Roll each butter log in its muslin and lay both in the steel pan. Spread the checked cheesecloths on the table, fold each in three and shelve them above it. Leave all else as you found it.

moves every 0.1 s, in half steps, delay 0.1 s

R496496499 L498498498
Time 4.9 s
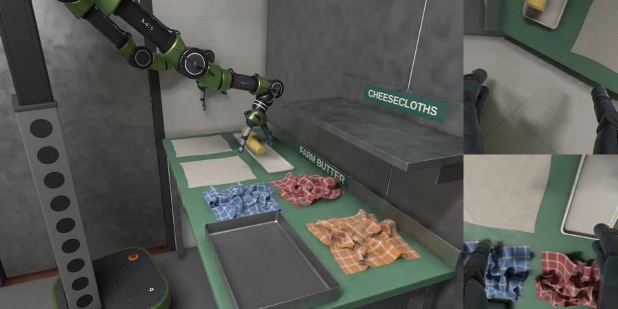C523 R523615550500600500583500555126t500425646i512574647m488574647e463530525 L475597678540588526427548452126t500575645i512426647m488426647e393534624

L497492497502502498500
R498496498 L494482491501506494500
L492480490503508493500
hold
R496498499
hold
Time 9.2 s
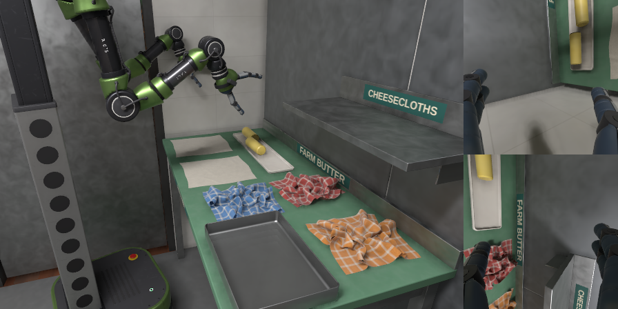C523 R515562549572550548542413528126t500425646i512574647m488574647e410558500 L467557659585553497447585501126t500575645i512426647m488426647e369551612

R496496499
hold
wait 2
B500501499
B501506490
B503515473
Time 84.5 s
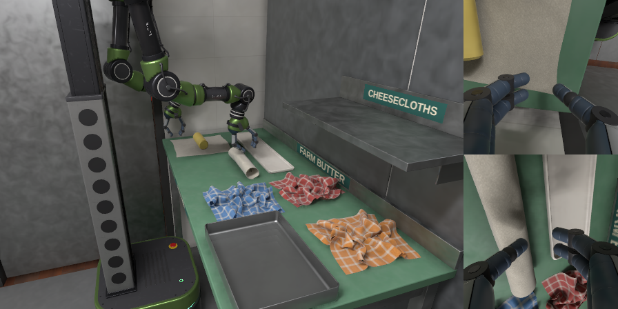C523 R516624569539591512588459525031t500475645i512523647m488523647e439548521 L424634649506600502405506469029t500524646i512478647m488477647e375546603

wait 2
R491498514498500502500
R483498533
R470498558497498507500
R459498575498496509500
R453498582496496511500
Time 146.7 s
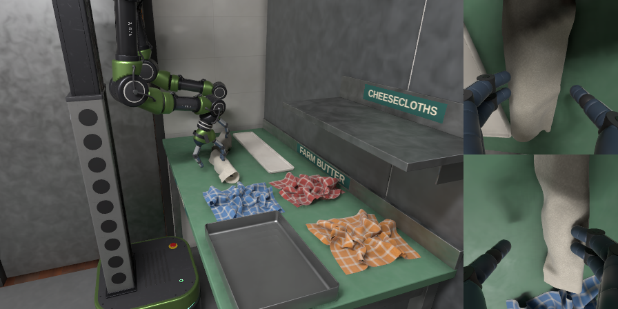C523 R478633554523597508592476530076t500453645i512546647m488546647e416548505 L481633628524597499403524505075t500546646i512455647m488454647e403548619

R518502506 L520500500
R511500504 L512500499
L506498499
R502494500i500499500m500499500 L500492500
R500486500 L498484500
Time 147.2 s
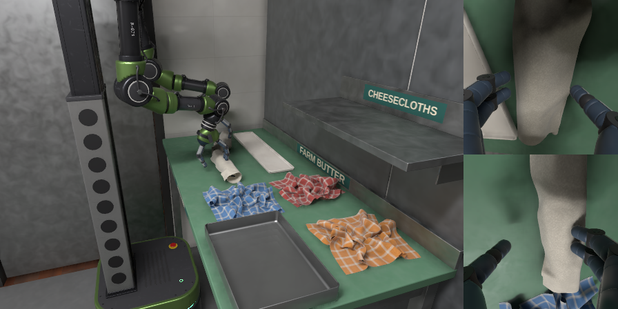C523 R481633555522597508592476530076t500453645i512546647m488546647e418548507 L484633628524597499403524505075t500546646i512455647m488454647e406548619

R500476500 L498476500
R498472500 L498472498
R498478498 L498480498
hold
hold
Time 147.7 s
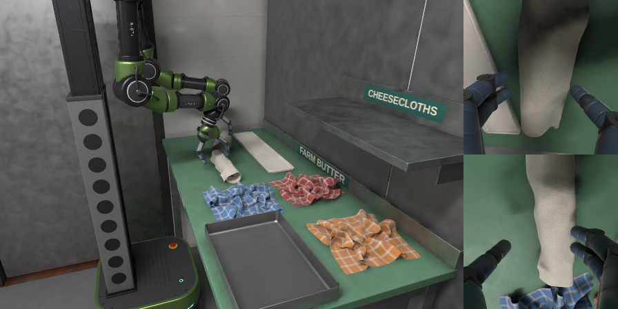C523 R481629555522597508592476530075t500453645i512545647m488545647e418548506 L484629628524597499403525505075t500546646i512455647m488454647e405548619

hold
hold
R498500500
hold
R498500502
L498500500
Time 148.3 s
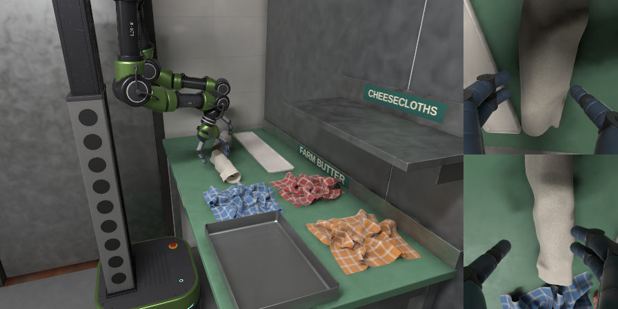C523 R481629555522597508592476530075t500453645i512545647m488545647e417548506 L484629628524597499403524505075t500546646i512455647m488454647e405548619

hold
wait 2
R502498500i500501500m500501500 L500498502t500501500i500499500m500499500
R506498501t500499500 L504496507t500504500i500496500m500496500
R513496503 L509492512500498500500
R518494506t500498500i500502500m500502500 L512492516t500504500i500496500m500496500
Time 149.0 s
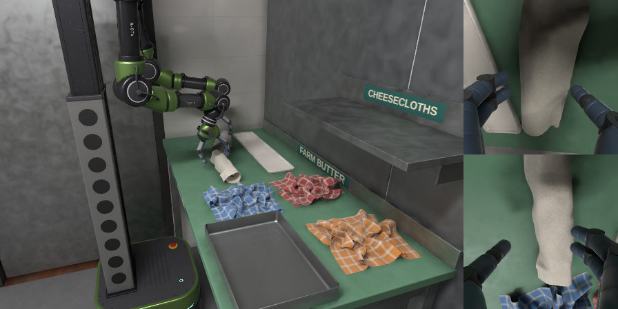C523 R481629555522597508592476530076t500453645i512546647m488546647e418548507 L485629629524597499403524505077t500548646i512454647m488453647e405548619

R520492508 L514490517500496500500t500504500i500496500m500497500
R520492506t500498500i500502500m500502500 L515490519t500504500i500496500m500496500
R520494506498500502500 L515490519500496500500t500504500i500496500m500496500
R520494506i500502500m500502500 L512490518t500504500i500496500m500495500
R516494507 L512492516m500497500
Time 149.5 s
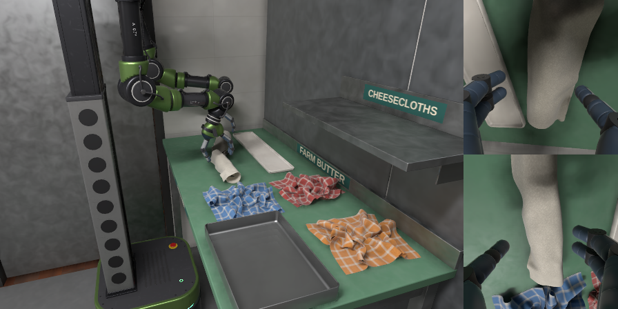C523 R486628556522597508592477530080t500451645i512548647m488548647e421549509 L488627632524597499403524503089t500554646i512448647m488448647e408547620

R511494504i500501500m500501500 L509494512500498500500
R507496503 L506496507
hold
hold
hold
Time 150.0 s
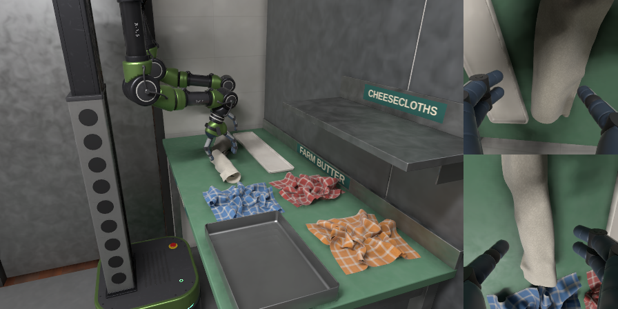C523 R489627557521597507593477530081t500450645i512549647m488549647e424549511 L490626635524597499403524502094t500556646i512445647m488445647e411547621

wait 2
L498506498500500502500
L496512499501500506500
L495524497500500510500t500497500i500503500m500503500
L495530497501502512500t500499500i500501500m500501500
L495536495501502514500t500496500i500503500m500503500
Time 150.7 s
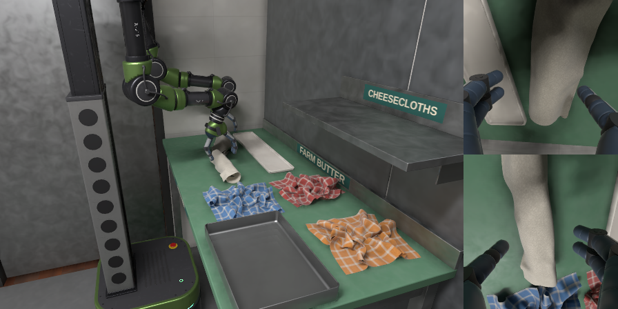C523 R489627557521597507593477530081t500450645i512549647m488549647e424549511 L489628635521598500402521502093t500556646i512445647m488445647e413547621

L493538495502502516500t500501500i500500499m500500499
L495538495502502516500t500500499i500500499m500500499
L493538495500502516500i500499500m500499500
L495532497499500513500
L495524497500500510500
